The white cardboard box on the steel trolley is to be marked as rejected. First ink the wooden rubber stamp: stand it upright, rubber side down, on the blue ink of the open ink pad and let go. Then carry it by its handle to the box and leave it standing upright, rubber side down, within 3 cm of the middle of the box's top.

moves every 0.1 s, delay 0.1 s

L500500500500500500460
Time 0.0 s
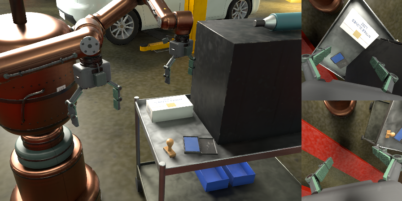C530 R459618430500600500576500565138e379572402 L534632534500600500576500565138e487548609

L498501495500500500460
L496504489500500500460e508512498
L494508481499500499460e507501488
R499499500 L493511474499500499460e501479474
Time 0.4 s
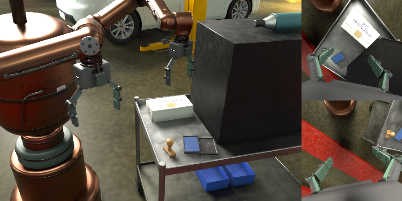C530 R459618430500600500576500565138e379572402 L533633532500600500576500565119e489550609

L491513468498500498460e498468464
L488516459497500498466
L486520451496500497500
L484523444495500497500
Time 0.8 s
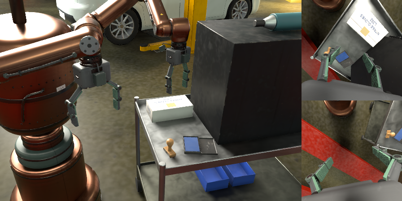C530 R458617430500600500576500565138e379572402 L530638521502600499576499565083e489542598

R500500500 L483525440494500496500e507492451
L482526439494500496500e512505458
L483527440494500496500e516516463
L484527441494500496500e517521465
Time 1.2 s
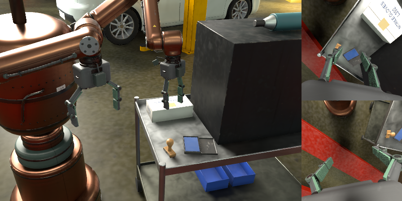C530 R459618430500600500576500565138e379572402 L525646501506600494576499565072e491537580

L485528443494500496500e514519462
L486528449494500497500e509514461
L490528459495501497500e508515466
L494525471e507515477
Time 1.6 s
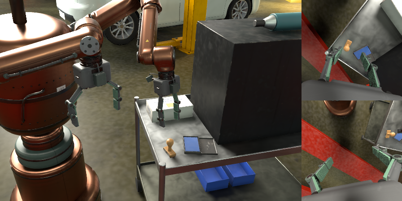C530 R459618430500600500576500565138e379572402 L520656483510599490576499566072e496543566

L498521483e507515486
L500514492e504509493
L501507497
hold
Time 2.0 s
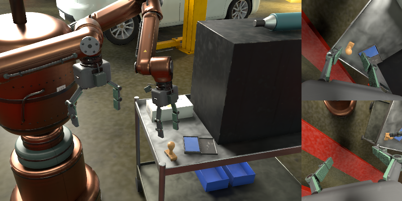C530 R459618430500600500576500565138e379572402 L519663477511599488576499565072e498547559

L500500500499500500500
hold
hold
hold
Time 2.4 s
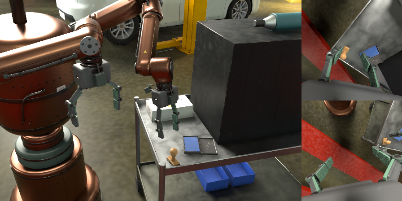C530 R459618430500600500576500565138e379572402 L519664477511599487576500565072e498548559

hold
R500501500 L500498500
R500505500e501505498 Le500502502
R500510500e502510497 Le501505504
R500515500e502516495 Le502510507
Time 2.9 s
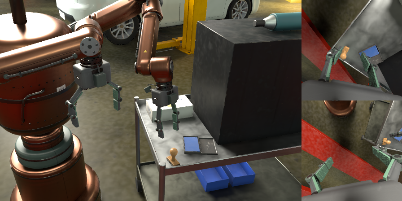C530 R459618430500600500576500565138e379572402 L519663477511598487576500565072e498548559

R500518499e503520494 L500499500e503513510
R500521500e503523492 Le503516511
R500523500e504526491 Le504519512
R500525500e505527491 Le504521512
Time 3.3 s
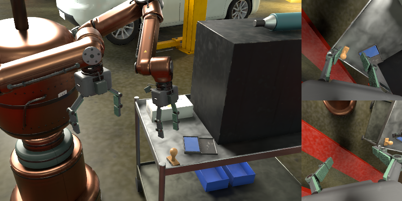C530 R459625430500600500576500565138e380579400 L519663477511598486576500565072e499552562

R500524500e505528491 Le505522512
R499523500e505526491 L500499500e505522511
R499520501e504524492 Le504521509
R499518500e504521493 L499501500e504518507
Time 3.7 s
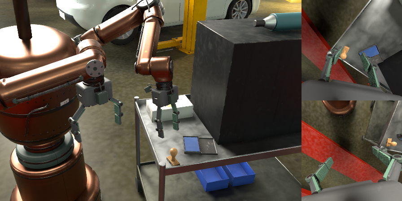C530 R459633430500600500576500565138e382588397 L519663477511598486576500565072e500559566

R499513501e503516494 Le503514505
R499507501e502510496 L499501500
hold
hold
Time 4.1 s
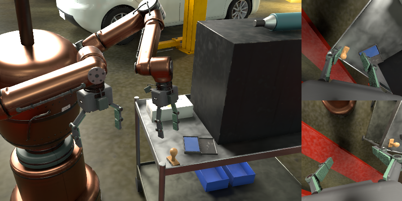C530 R459637430500600500576500565138e383594395 L519663477511598487576500565072e501564568

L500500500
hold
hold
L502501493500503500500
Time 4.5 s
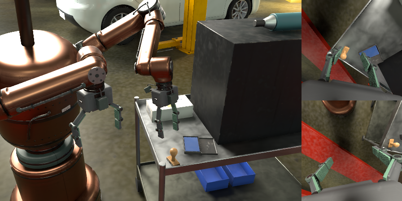C530 R459637430500600500576500565138e383594395 L519663477511598487576500565072e501565569

R499500500 L504502485500508500500
L506502477500515500500
L507503474500520500500
L507504472500523500500
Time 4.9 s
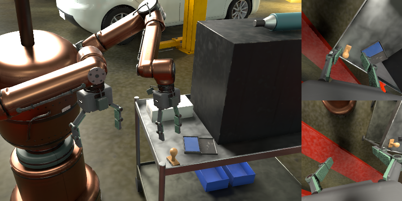C530 R459638430500600500576500565138e383594395 L521664472510599486582500557072e502564565

L507506472500524500500
L506512476500524500500
L505519481499522500500
L503526487499515500500
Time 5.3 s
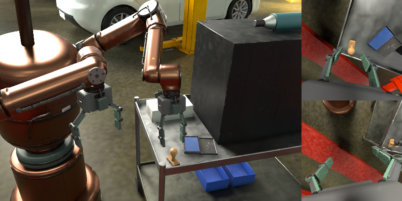C530 R459638430500600500576500565138e383594395 L523667463505599484595500532072e502566555

L502530491499508499500
L501527494
L500521497
L500511498
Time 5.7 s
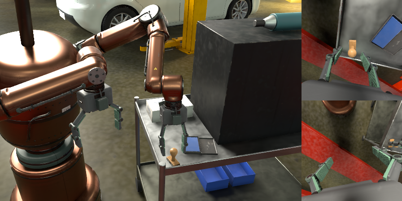C530 R459638430500600500576500565138e383594395 L524676460504599484598500522072e503569549

hold
L499501500
L499500501500500500460
L500500501500500500460
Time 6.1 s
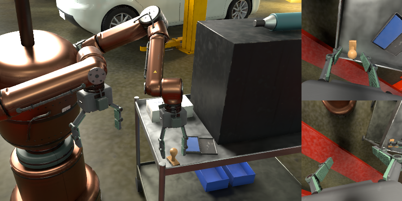C530 R459638430500600500576500565138e383594395 L524678460504598483598500522072e504570548

L500500500500500500460
L500500500500500500460
L499500500500500500460
L500499500500500500460
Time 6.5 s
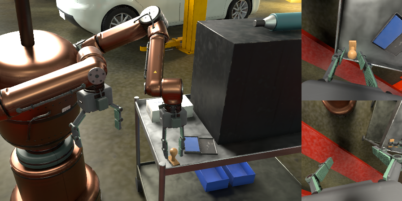C530 R459638430500600500576500565138e383594395 L524678460504598483598500522044e504570548

L500499500500500500461
L500499500
hold
hold
